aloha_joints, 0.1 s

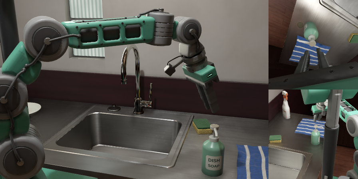R joints -40 -6 34 68 0 60 0, 492 367 232, 30 26 -92, -65 76 0, 23. Torso joints 522. Camera 583 -576 577, -33 90 -30, 94 34 -2
[-0.701, -0.100, 0.591, 1.190, -0.008, 1.054, 0.001, 0.21, 0.522]

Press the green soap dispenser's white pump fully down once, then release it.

[-0.697, -0.158, 0.575, 1.220, -0.020, 1.105, 0.010, 0.57, 0.522]
